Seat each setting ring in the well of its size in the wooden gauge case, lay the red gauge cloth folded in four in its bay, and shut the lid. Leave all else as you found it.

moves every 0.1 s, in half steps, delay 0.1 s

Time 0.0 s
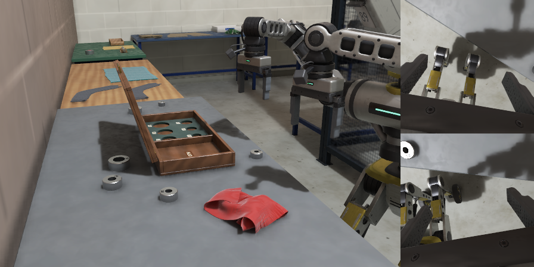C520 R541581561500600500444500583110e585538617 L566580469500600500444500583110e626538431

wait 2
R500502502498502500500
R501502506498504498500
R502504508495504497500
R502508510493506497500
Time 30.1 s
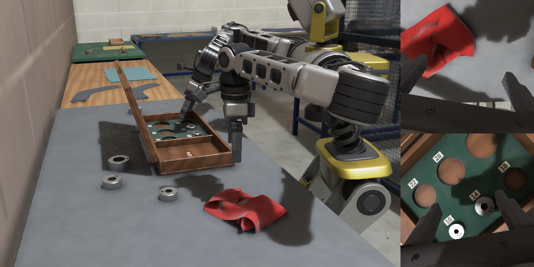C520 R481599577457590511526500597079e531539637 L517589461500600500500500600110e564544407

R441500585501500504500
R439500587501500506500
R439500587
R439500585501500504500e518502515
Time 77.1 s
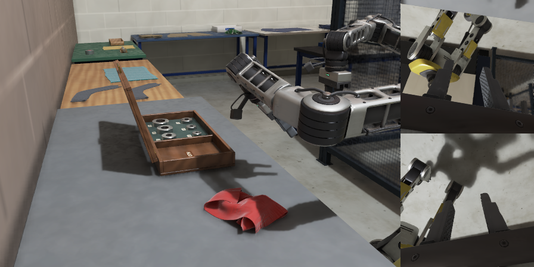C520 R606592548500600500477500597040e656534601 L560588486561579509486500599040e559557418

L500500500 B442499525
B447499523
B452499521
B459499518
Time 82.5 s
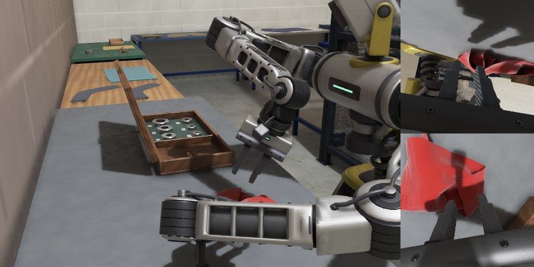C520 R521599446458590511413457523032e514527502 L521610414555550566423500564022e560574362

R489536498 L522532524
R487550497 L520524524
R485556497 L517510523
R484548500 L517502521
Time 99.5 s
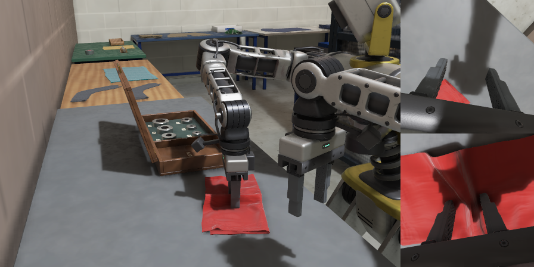C520 R517619453499600499497501600033e507543521 L542587392500600500421500438058e593544342

R505508503502500498490e501496496
R504508501500500500490
R504508501500500500490
R505508503502498498491
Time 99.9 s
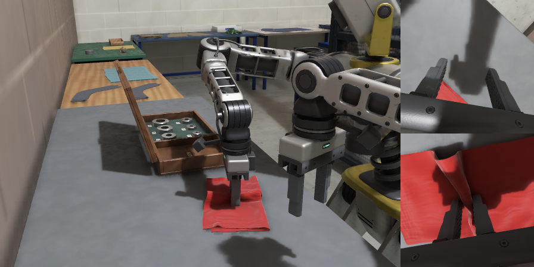C520 R517619453499600499497501600014e507542521 L543587392500600500421500438058e593544342

R505508503502498498493
R505508503502500500495
hold
hold
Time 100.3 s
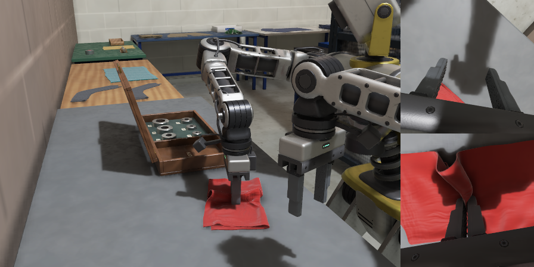C520 R517619453499600500497500600004e507542521 L542587392500600500421500438058e593544342

hold
R500488502500496498500
R500464502500492498490
R498436500500490500500
R496422499500486500500
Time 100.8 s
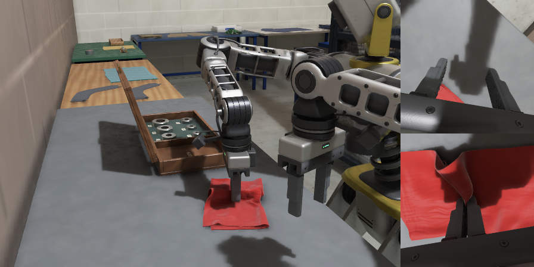C520 R517615453500600499494501600004e507540522 L542587392500600500421500438058e593544342

R496416499500484500500
R496418499500486500500
R494420501502486500500e512460508
R491426506502488500500e512462510
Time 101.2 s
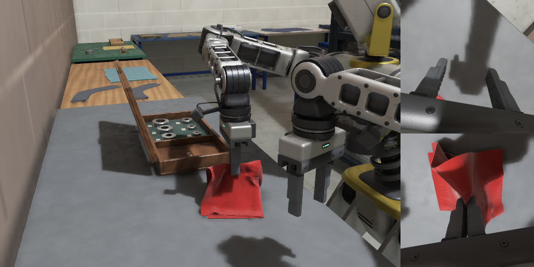C520 R517597453500600499484501599004e509532524 L542587392500600500421500438058e593544342

R485436516500490500500
R477450528500490500500
R470464541
R464476551500496500500
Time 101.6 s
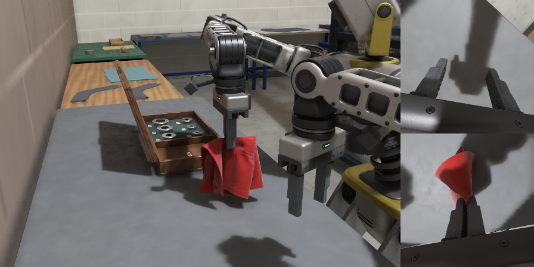C520 R513583456500600500475500597004e511526529 L542587392500600500421500438058e593544342

R460488560
R457494565
R465498553
R475498536e508500529
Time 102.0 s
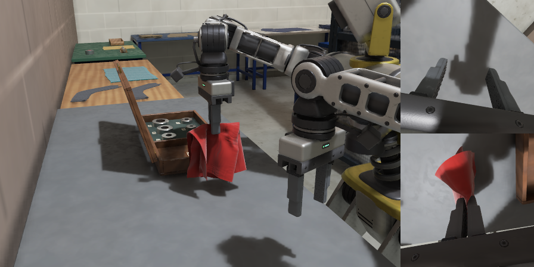C520 R505579469500600499473501596004e513528541 L542587392500600500421500438058e593544342

R487498517
hold
hold
hold
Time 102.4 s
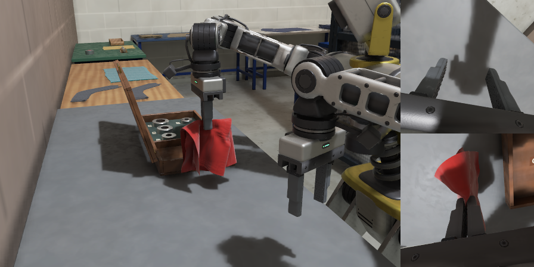C520 R502579474500600500474500596004e514528545 L542587392500600500421500438058e593544342

hold
hold
hold
hold
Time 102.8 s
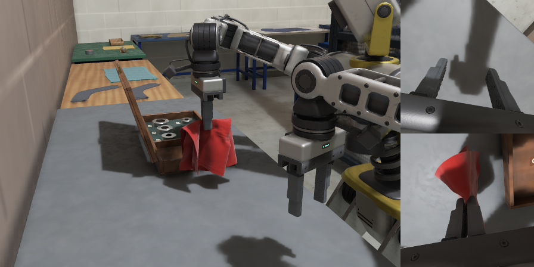C520 R502579474500600500474500596004e514528545 L542587392500600500421500438058e593544342

hold
hold
hold
hold
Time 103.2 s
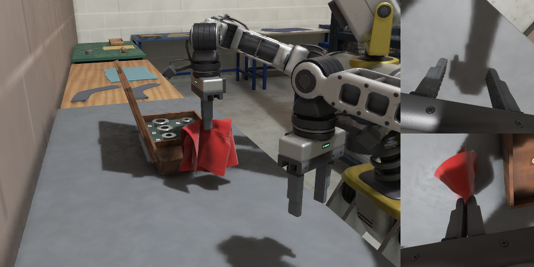C520 R502579474500600500474500596004e514528545 L542587392500600500421500438058e593544342

hold
hold
hold
hold
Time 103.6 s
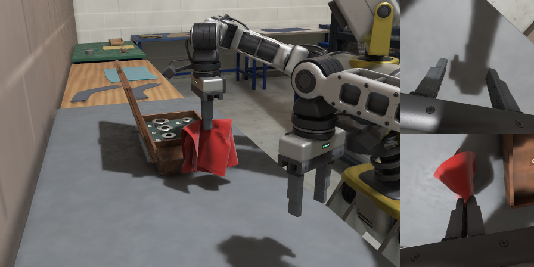C520 R502579474500600500474500596004e514528545 L542587392500600500421500438058e593544342

hold
hold
hold
hold
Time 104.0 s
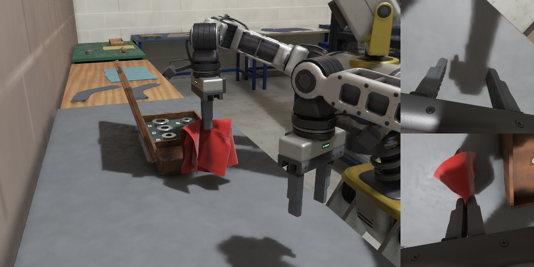C520 R502579474500600500474500596004e514528545 L542587392500600500421500438058e593544342

hold
hold
hold
hold
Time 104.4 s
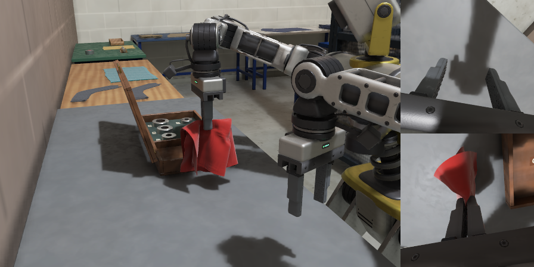C520 R502579474500600500474500596004e514528545 L542587392500600500421500438058e593544342

hold
hold
hold
R494512520
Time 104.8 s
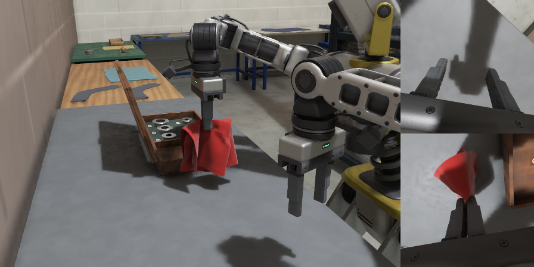C520 R502579474500600500474500596004e514528545 L542587392500600500421500438058e593544342

R487524544
R483534563
R480538574
R478538579
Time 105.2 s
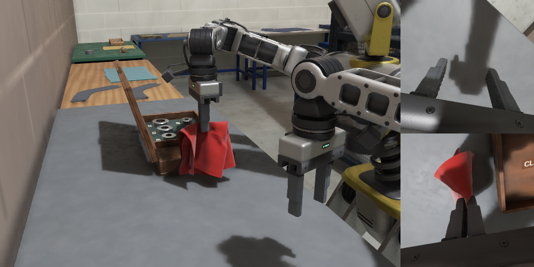C520 R499584483500600500474500596004e516532553 L542587392500600500421500438058e593544342

R478538577
R480538574e530522553
R481536572
R480534568
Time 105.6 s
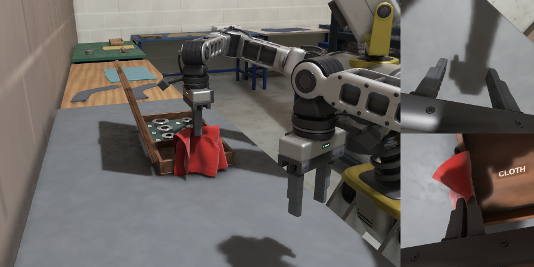C520 R495592500500600500474500596004e522538566 L542587392500600500421500438058e593544342

R482538566
R483538563
R482538559
R482538557
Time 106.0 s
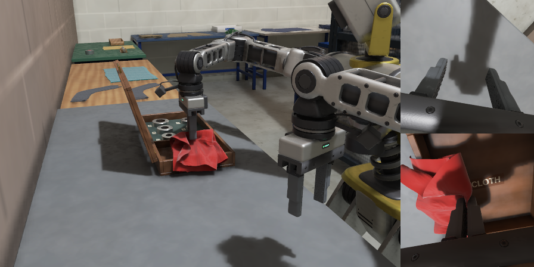C520 R491600514500600500474500596004e529544576 L542587392500600500421500438058e593544342

R484538557
R487534552
R486528548500500500500
R488526546
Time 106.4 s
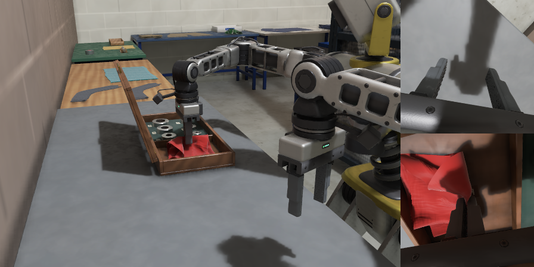C520 R487609527500600500474500596004e535548581 L542587392500600500421500438058e593544342

R489522541
R493514524
R497504507
hold
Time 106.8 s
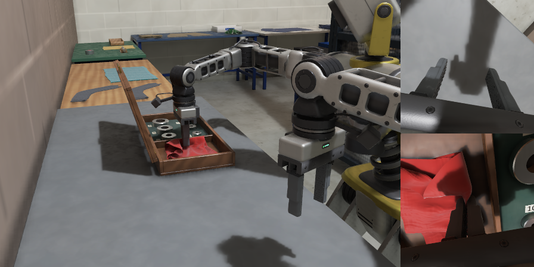C520 R485613535500600500474500596004e538550583 L542587392500600500421500438058e593544342

R500498500
hold
hold
R500498500500500500520
hold
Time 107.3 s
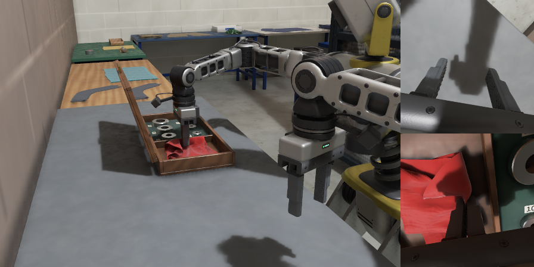C520 R485613535500600500474500596005e538550583 L542587392500600500421500438058e593544342

R500498500
R500492500
R500472500e502486500
R502452498500496500510
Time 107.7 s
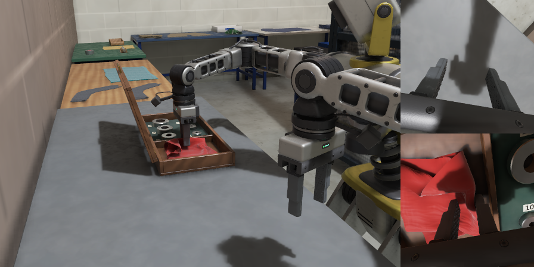C520 R485611535500600500474500596024e538550584 L542587392500600500421500438058e593544342

R506450489500482500500
R514462479500466500500
R518480471500452500500
R521494467500444500500
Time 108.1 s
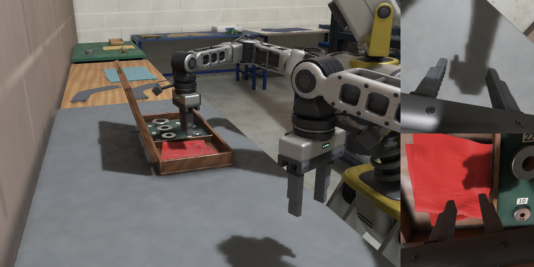C520 R487602532500600500456500590034e538547583 L542587392500600500421500438058e593544342

R523500464500440500500
R525500464500440500500
R525500464500440498500
R523498464500440498500e488492490
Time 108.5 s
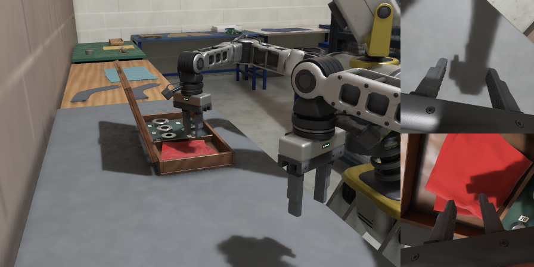C520 R492602524500600500421500561034e536547582 L542587392500600500421500438058e593544342

R523498464500440500500e487488488
R523500464498440500500
R523500464498440500500
R523498466500442500500
